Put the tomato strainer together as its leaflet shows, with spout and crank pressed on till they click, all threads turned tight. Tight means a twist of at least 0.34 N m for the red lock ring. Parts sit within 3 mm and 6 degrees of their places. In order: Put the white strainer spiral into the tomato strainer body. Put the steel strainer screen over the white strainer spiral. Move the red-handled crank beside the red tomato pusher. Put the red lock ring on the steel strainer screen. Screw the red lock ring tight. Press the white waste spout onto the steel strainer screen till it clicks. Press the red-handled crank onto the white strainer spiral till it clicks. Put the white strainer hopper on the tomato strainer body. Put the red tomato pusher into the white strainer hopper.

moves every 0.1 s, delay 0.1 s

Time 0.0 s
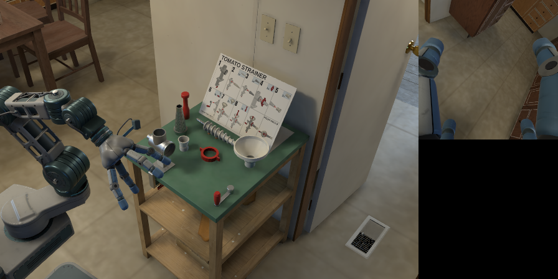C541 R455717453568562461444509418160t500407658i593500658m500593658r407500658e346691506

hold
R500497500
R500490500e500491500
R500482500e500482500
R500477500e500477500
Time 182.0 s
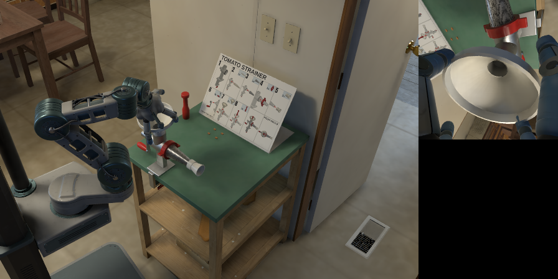C541 R451740558512583554403500523132t500425657i598500656m500577658r403500656e386691490

R501502506494500501500
R501502506494500501500
R501502505495500501500
R501503505496500501500
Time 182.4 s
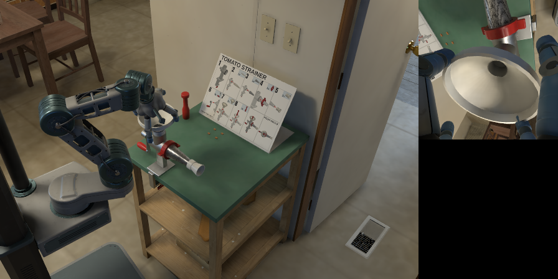C541 R451741560511588546403500523132t500425657i598500656m500577658r403500656e388689493

R501503504496500501500
R501504503
R500505502
R499505501499500500500
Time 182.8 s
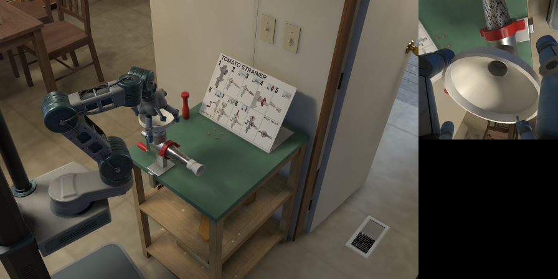C541 R452743561510590542403500523132t500425657i598500656m500577658r403500656e390688495

R500505501
R500506500
R500506499
R500505500
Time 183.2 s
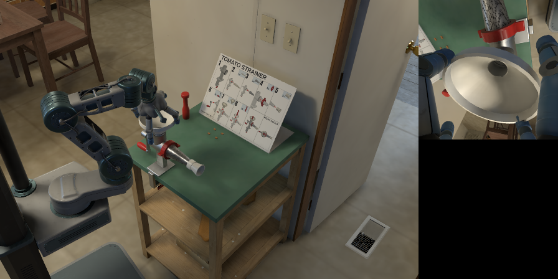C541 R452746561509590542403500523132t500425657i598500656m500577658r403500656e390688495

R500504500
R500502500
hold
hold
Rt500521501m500466500
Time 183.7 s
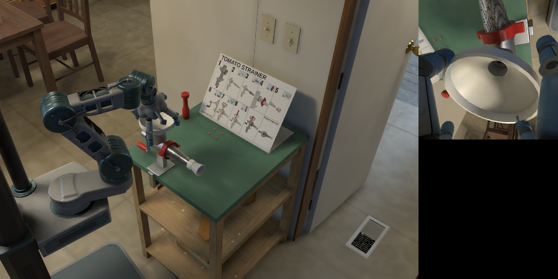C541 R452747561510590542403500523132t500425657i598500656m500577658r403500656e389688496

R500500500t500504501m500494501
Rt500498500m500502500
Rt500496500m500503500
Rt500491500i505500498m500507500r495500498
Rt500484500i515500491m500514500r486500492
Rt500488500i515500491m500510500r485500491
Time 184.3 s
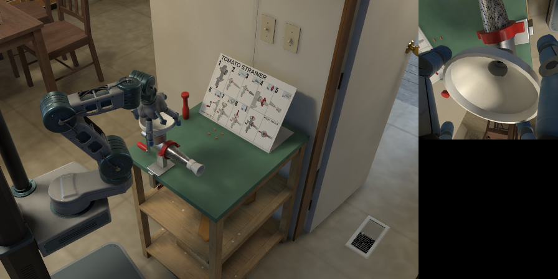C541 R452747561510590542403500523147t500417658i600500655m500583658r400500655e389688496

Rt500495500i514500491m500505500r485500491
Rt500501500i514500490r488500491
Ri511500491r489500492
Rr492500493
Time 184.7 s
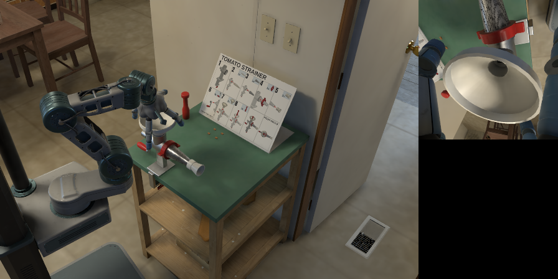C541 R452747561510590542403500523160t500409658i618500643m500591658r382500644e389688496

hold
Ri502500498
R499496499t500509500m500491500
R498486495t500512500m500489500
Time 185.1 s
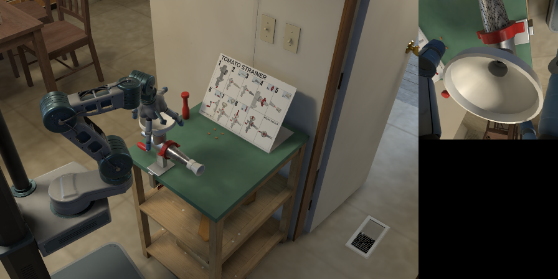C541 R452747561510590542403500523160t500410658i623500639m500591658r376500639e389688496

R499475495t500511500m500489500
R502465502t500511499m500490499
R506459515500501501500t500511499m500490499
R509458527t500511500m500490500
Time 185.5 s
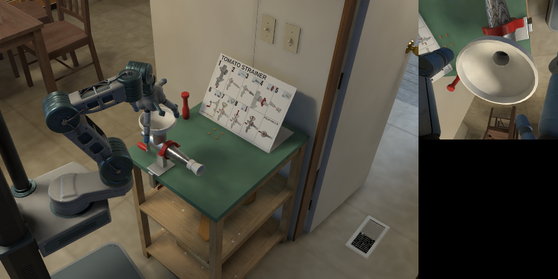C541 R452735561510590541403500523132t500426658i624500638m500577658r376500638e392687494

R512463537500501500500t500513500m500488500
R514474546500502500500t500513500m500488500
R515486553500503500500t500512500m500489500
R517498555501503500500t500512500m500489500
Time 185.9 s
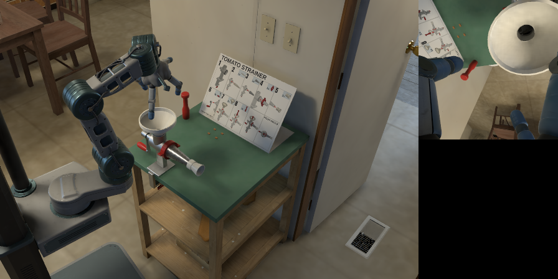C541 R457721578511591540404500526103t500441657i624500638m500563658r376500638e408681501

R517507554501503500500t500512500m500488500
R517513553t500512500m500488500
R516517553501503499500t500505500m500488500
R516521551500504499500t500505500m500488500
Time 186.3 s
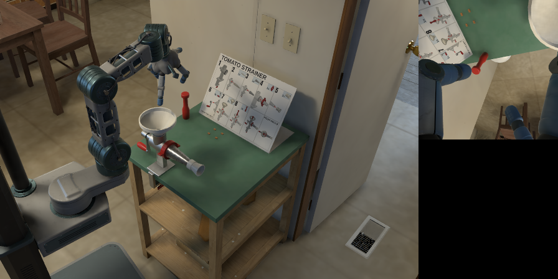C541 R464725600511591540404499529076t500456657i624500638m500550658r376500638e415680519

R514525550500503498500t500506499m500492498
R513529548501503498500t500502500m500497500
R511533545501503498500t500507498i499500501m500489497r501500501
R508539540501503499500t500499501i500500499m500499501r500500499
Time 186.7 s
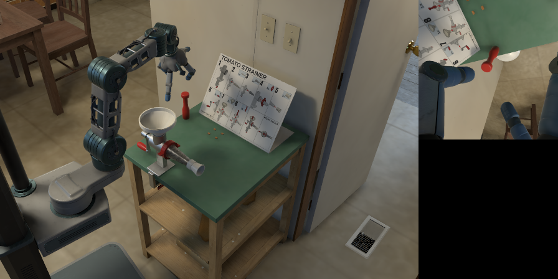C541 R470736621513591539406499533062t500460657i624500638m500541657r376500638e419681536

R505545534t500505499i499500501m500492498r501500500
R501549527501502499500t500497501i501500499m500504501r499500499
R499546521m500503501
R498537515
